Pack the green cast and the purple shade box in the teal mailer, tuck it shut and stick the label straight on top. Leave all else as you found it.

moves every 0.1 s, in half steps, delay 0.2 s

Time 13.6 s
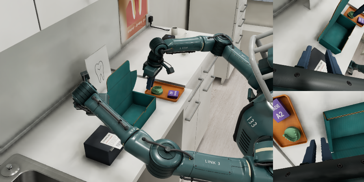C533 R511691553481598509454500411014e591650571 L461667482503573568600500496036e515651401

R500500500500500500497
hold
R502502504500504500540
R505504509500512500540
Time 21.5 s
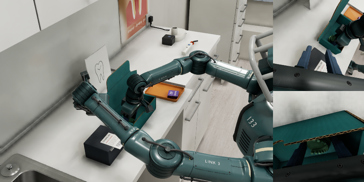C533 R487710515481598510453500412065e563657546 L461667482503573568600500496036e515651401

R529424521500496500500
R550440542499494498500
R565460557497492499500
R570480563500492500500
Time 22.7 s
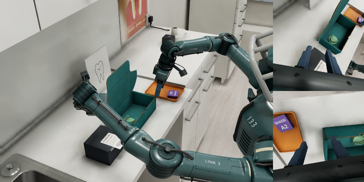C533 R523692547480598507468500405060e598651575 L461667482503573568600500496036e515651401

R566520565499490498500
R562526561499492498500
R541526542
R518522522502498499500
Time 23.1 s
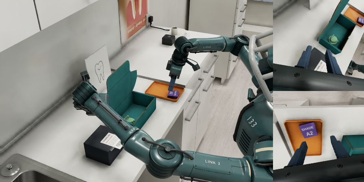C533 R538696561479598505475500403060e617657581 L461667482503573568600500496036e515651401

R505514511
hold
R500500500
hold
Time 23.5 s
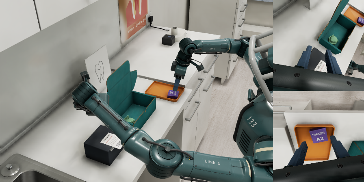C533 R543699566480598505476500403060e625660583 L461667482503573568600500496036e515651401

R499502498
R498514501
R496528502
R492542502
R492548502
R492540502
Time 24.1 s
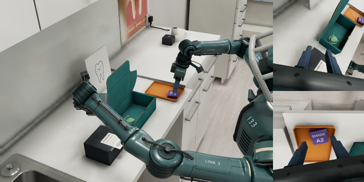C533 R542702566480598505476500403060e624661583 L461667482503573568600500496036e515651401

R495526503
R498512501
hold
hold
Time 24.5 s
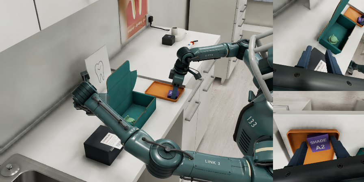C533 R540711566480598505476500403060e624663583 L461667482503573568600500496036e515651401

R499500498500498500496
Re502490499
R500500500500500500496
R500498500500502500496
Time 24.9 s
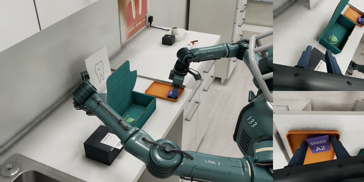C533 R540711566480598505476501403058e624663583 L461667482503573568600500496036e515651401

R500500500500500500496
R500500500500500500496
R500500500500500500496
hold
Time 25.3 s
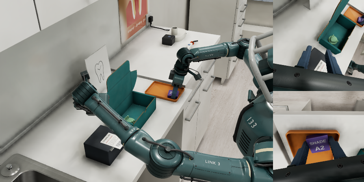C533 R540711566480598505476500403050e624662583 L461667482503573568600500496036e515651402

R500500500500500500496
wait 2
R501484502
R499466498500500500505
R487444484500502500500
R470432468500506500500
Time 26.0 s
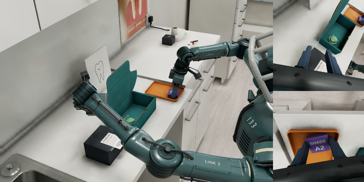C533 R540709566480598505476500403049e624662583 L461667482503573568600500496036e515651401

R449442452500510500500
R433460438500512500500
R426472434500512500500
R423474431500512500500
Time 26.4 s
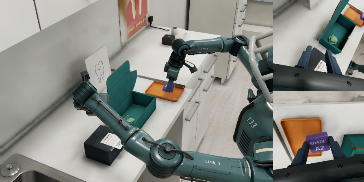C533 R532697558480598506471500404049e615657581 L461667482503573568600500497036e515651401

R421478432500514500500
R420482435501514502500
R422492439499514503500
R426500443499512503500e427486445
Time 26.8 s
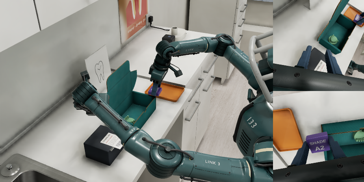C533 R515691543482598508462501408049e594651573 L461667482503573568600500496036e515651401

R443504457501510502500
R465504475501506502500
R484504490
hold
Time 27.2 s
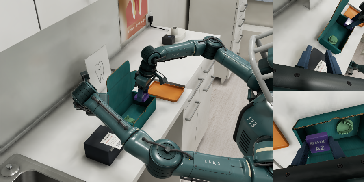C533 R501691532482598510454501411049e578648561 L461667482503573568600500497036e515651401

hold
hold
R493510504
R486526507
R486556507
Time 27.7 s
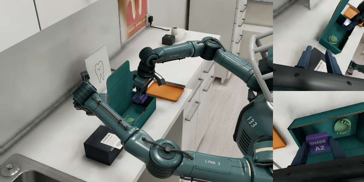C533 R500691532481598510454500411049e577648560 L461667482503573568600500496036e515651401

R489578505
R495574503
R498554501
R498536501
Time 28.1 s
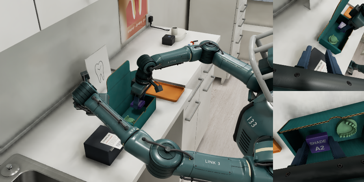C533 R497702533482598510453500411049e575654560 L461667482503573568600500496036e515651401

R498522501500500500510
R500512500500500500508
hold
hold
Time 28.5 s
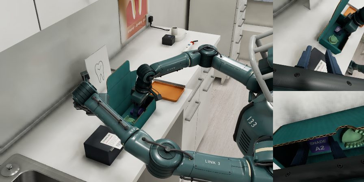C533 R497711533481598510454500411053e574658560 L461667482503573568600500496036e515651401

hold
hold
R500482500 L499506507
R502462499500500500496 L496514515
R504436500498502501500 L495522525500502500500
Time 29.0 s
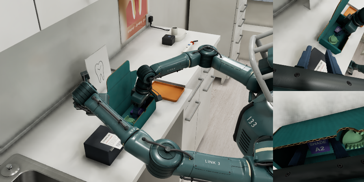C533 R497712533482598510454500411057e575658560 L461667482503573568600500496036e515651401

R510418502496508500496 L495526530
R518420509489526501496 L497524526
R524436517481542503496 L498518519
R525452523477550503496e531482522
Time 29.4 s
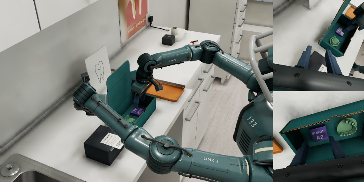C533 R498697534481598508449498414049e576653560 L460672488503573568600500495036e515653406

R524462526474554502496 L502502504
R522468525474554502496
R520472526476554501496
R514474527476554501496
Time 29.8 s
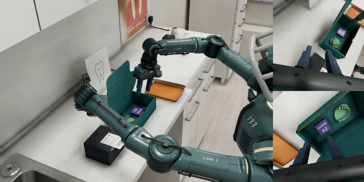C533 R504686539481598498421483441041e582649565 L460674490503573568600500496036e515654408

R510474529476554501496
R508474529475554499500
R505474531475554499500
R498474532475554499500
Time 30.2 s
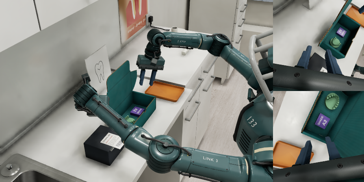C533 R507681545477597488405476482036e588649569 L460674489503573568600500496036e515654408

R495474534474554497500
R492476538476554497500
R489476539476552497500e504490500
R483478542475552495500
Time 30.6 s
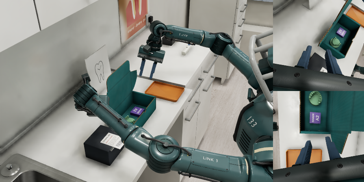C533 R507675552472594479406478526036e592649571 L460674489503573568600500496036e515654408

R480480544475554495500
R474490542475552495500
R472496541478546496500
R477504530485532496500
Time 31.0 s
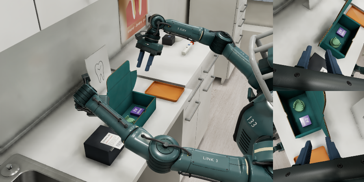C533 R503670561466590474424491564036e591647570 L460674490503573568600500496036e515654408

R483510515492518497500
R491508505497508499500
hold
R500500500 L500500500
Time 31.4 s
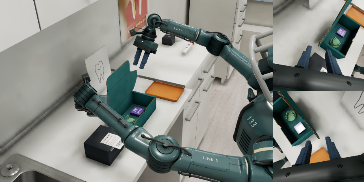C533 R498671567463588471439500579036e588648568 L460674489503573568600500496036e515654408

hold
R497502499 L501504502
R495514494 L501516506
R491528487501498502500 L503528514500498500500
R494540474 L514536524
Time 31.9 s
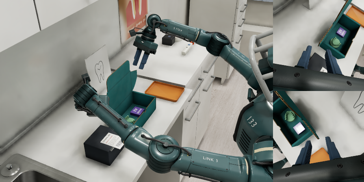C533 R498671567463588472439500579036e587648568 L460674490503573568600500496036e515654408

R500544464 L527538531
R503538465 L530534528
R502528472 L522526520
R501516484 L512514510
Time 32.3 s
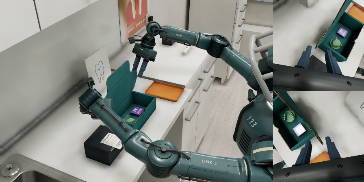C533 R497679561463588472439499579036e589652570 L463681494503573568600500496036e514658407

hold
hold
R500500500500500500464 L501500502501500502464
hold
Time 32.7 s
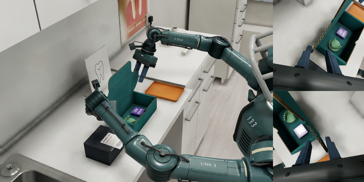C533 R497683558462588472439499579036e590654571 L466685497503573568600500497036e514660406

hold
hold
hold
R501498502500500500500 L499498498
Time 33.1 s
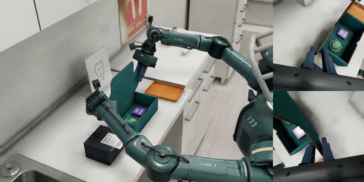C533 R497683558463588472439499579014e590654571 L466685497502573568600501497014e514660406

R502500504
hold
hold
hold
R504500503500510500500 L498500496499490498500
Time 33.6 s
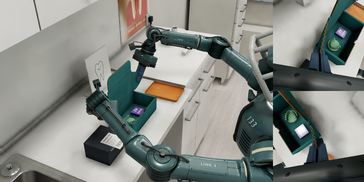C533 R497683557463588471438499579002e590654571 L467685498503573568600501496002e514660406

R504500500500520500500 L503498496499480498500e498488474
R504500496500532500500 L507498496500468500500
R505500493501542502500 L511498499500458500500
R506500490501546502500e524482508 L513498503500454500500
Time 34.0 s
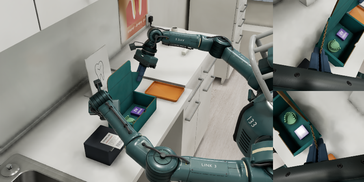C533 R497683556460588475446500584002e591653572 L468685498497573568600500505002e514660403

R505500488501544502500 L513498504500454500500
R503500487501544502500 L513500504500454500500e509456491
R502500486502546504500 L513500504501454502500
R502500486502546504500 L514500506501454502500
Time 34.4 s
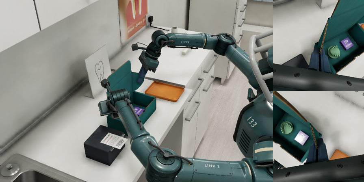C533 R498683554454588489476500597002e596650573 L471685499474572564593501537002e514654396

R503502487502544504500 L515502508504454503500
R502502486502544508500 L515502508504454504500
R502504486503544510500 L515502508505456506500
R502504486504542512500 L516504510508458507500
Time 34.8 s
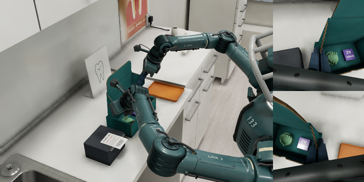C533 R499683551450586506510499599002e596647573 L474685501452570553575501567002e516646398

R502506486504542516500 L514508511510458511500
R504508485505538522500 L515510508514462515500
R506512486508532529500 L513514504518468522500e506500538
R509516487513522534500 L512518501521478528500
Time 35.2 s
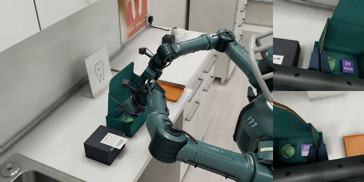C533 R499684548446581524541500591002e594645571 L477686503432562539550501587002e518642406

R511518490516510537500 L513520498519488533500
R512522494519498537500e516520514 L508522494516500537500
R513522498522490534500 L505520493513508538500
R511516499519490524500 L504516494506510530500
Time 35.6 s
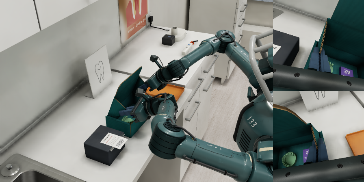C533 R501688545432562540552503585002e595646572 L480690503416539537539496592002e518645412

R506512499512492514500 L500512496502508521500
R502506499505494506500 L499506498
hold
hold
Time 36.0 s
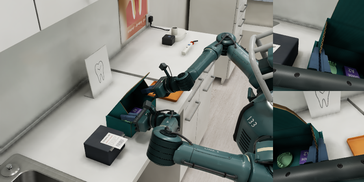C533 R503690545421544542547500588002e598651575 L481694501413519546546499589002e516650411

R500500500500500500500
hold
hold
hold
R500500500500500500500
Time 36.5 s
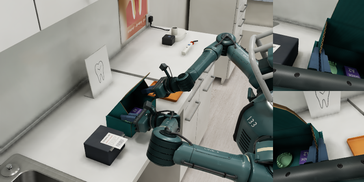C533 R503690545421544542547500588002e598651575 L481694501413519545546499589002e516650411

hold
hold
hold
R500500500500500500524
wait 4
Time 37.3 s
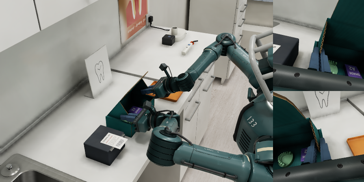C533 R503690545421544543548500588015e597651574 L481694501413520545546499589002e516650411

R509496495500496500500
R521490489500496500540
R537478481502496499540
R554464475504494496540
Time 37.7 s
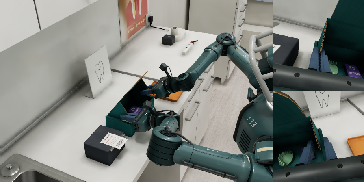C533 R504690545421544542546500589026e598651575 L481694501413520545546500589002e516650411

R548448476509482487532
R524438486516468474500e548458502
R502432490521460467500
R489430488521456467500
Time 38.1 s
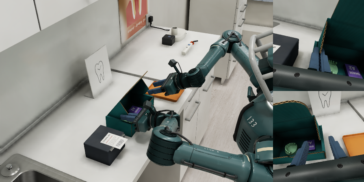C533 R513683540420546537540495592056e605648577 L481694501413520545546500589002e516650411

R479434486518454469500
R473438482517452471500
R467440479518450473500
R463446476518450473500
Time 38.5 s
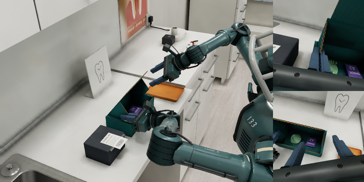C533 R512668537424561520505475597070e610639575 L481694501413520545546500589002e516650411

R458456474516450474500
R453468474514448475500
R447482475514446475500
R445496476515446477500
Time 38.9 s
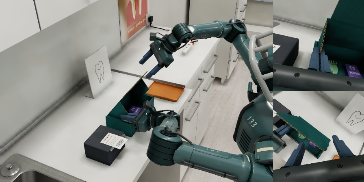C533 R504656532433575501464467587070e602633570 L481694501413520545546500589002e516650411

R444512479513450478500
R446526482512454480500
R455530487511464486500
R470526493507476492500
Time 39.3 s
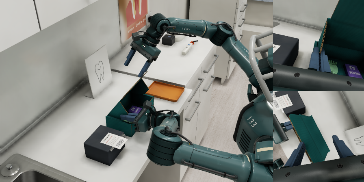C533 R492654527451586486427469562070e585633559 L481694501413520545546500589002e516650411

R486514498503488496500 L500500500501500502500
R496504500
hold
hold
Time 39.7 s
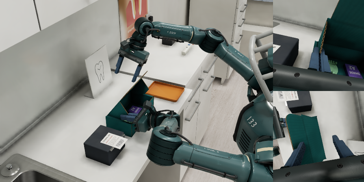C533 R485660524462591481414473544070e575635551 L481694501413520545546500589002e516650411

R500502500500500500500
R506510495497500495500
R512520487494500488500
R515530486489500479500
R520538486485500470500
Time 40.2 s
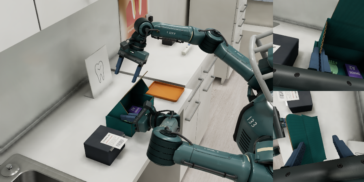C533 R486660524463591481414475544070e575636551 L481694501413519545546500589002e516650411

R520546486483500466500
R519552488483500466500
R515558490486500473500
R510558493494500483500
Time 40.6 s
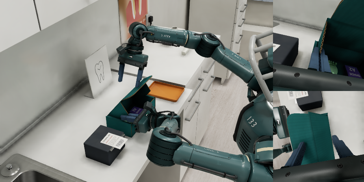C533 R489667521481594471411497546069e570639547 L481694501413519545546499589002e516651411

R502554499497500490500
R493548504
R488540506
R488530506
